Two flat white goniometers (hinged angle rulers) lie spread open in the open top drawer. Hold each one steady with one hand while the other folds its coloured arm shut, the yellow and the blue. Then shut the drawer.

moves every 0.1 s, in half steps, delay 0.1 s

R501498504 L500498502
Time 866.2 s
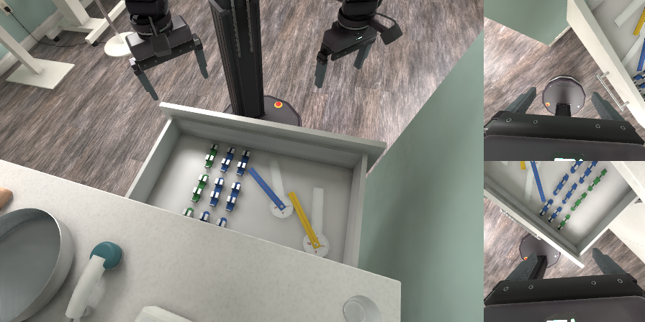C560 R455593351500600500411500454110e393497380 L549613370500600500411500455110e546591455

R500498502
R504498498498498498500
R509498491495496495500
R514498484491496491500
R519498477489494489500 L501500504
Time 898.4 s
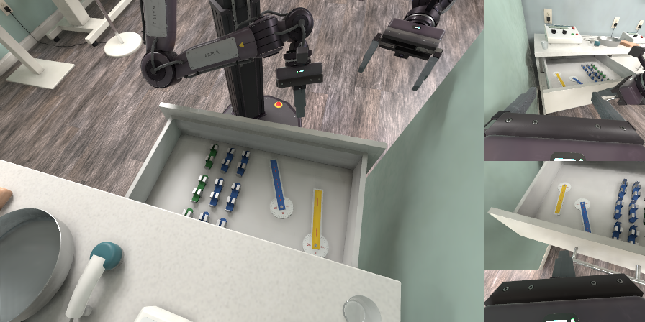C560 R524636354504579438400500493000e433604382 L571605355445534424419500559110e589608473

R484518456498500500500
R478506442494502501500
R474502425488504500500
R467502401482506500500
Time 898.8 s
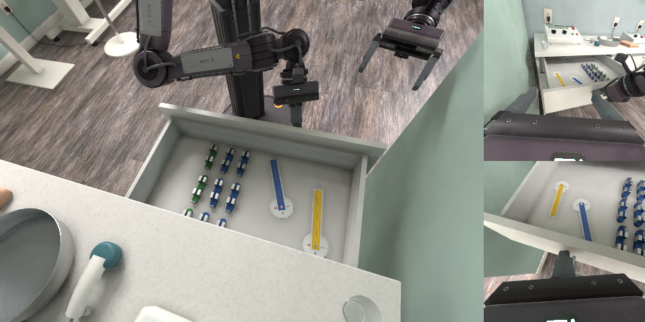C560 R522639345504578437400499493000e430602381 L571605356445534424419500559110e589608473

R464504390480506501500
R463504388478508501500
R464504390478508499500 L498500500
R462504392478508499500
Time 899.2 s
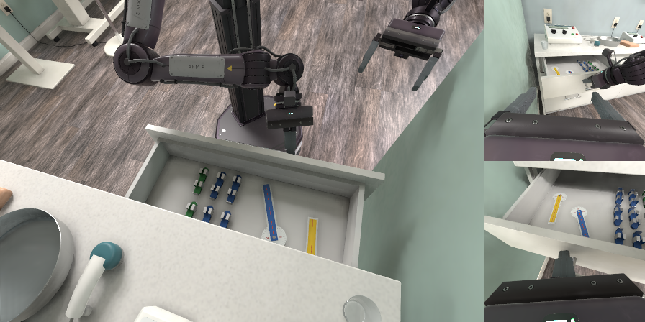C560 R514640320500566425400499499000e425587368 L571605355445534424419500559110e589608473

R462504392478508501500
R462504392478508501500
R462504392478508501500
R462504394478508501500
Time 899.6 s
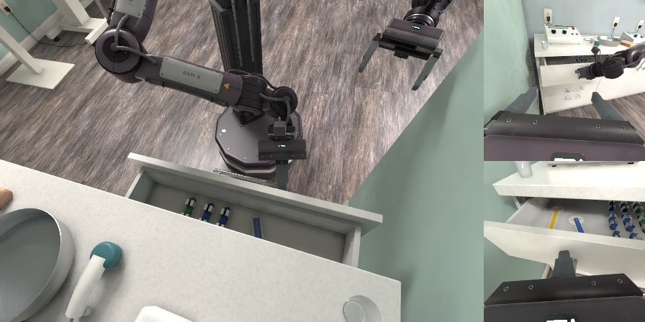C560 R507641300496554416400499504000e427578361 L571605356445534424419500559110e588608473

R465502400480506501500e532478480
R468502409482506500500e532486486
R474500427488504500500
R481500446494502501500
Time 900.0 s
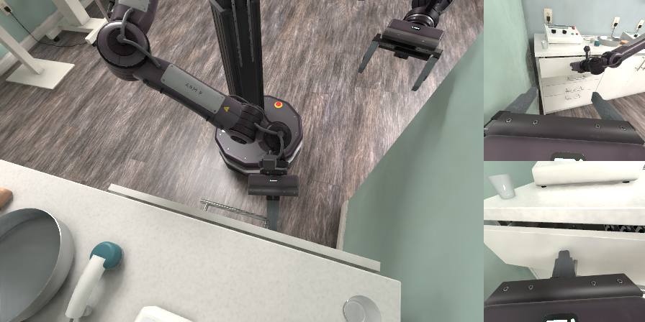C560 R499642275491539408400500510000e434573357 L571605355445534424419500559110e588609473

R485498460
R486498466
R488498471
R491498477
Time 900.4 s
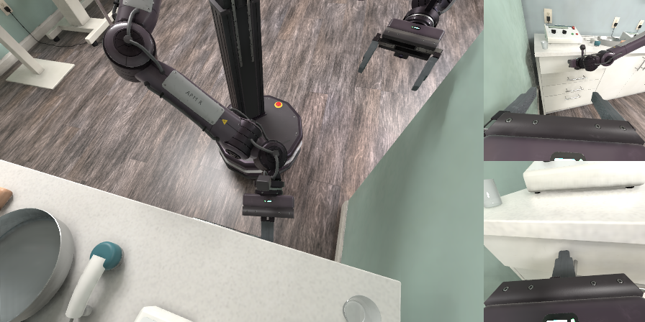C560 R496642266491538408400499510000e436573357 L571605356445534424419500559110e588609474

R497500490
R498498500
hold
hold
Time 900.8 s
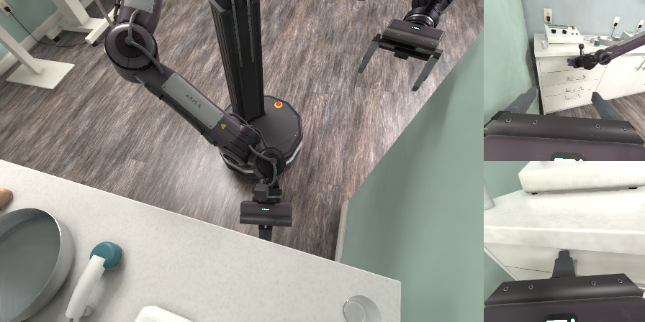C560 R495642263490538408401499510000e436573357 L571605355445534424419500559110e588609474

R504494516
R510492531500500498517
R517488550
R521484566500500500540
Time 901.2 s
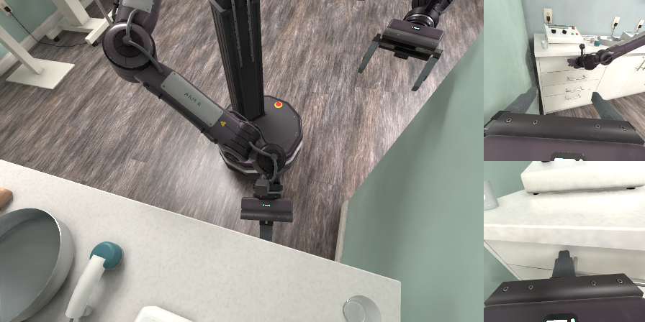C560 R496641266491538408401500510000e435573357 L571605355445534424419500559110e588609474

R521482572498500502540
R521484572498500500540e499488496
R521486568500500500540e503490496
R518486560500500500540
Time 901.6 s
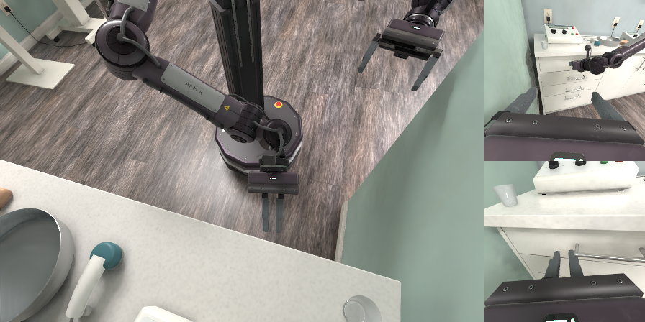C560 R501638281491537408400500510023e432571356 L571605355445534424419500559110e588609474

R514490545500502500540
R508494529500502500540
R504496516500500500540
R501498506500500500529
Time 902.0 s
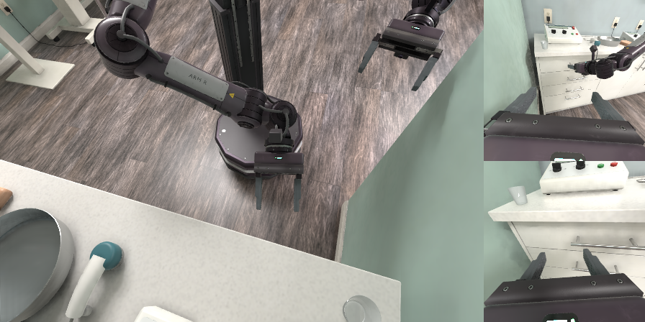C560 R504636291490538408401500510081e433570356 L571605355445534424419500559110e588608474

hold
hold
hold
hold
hold
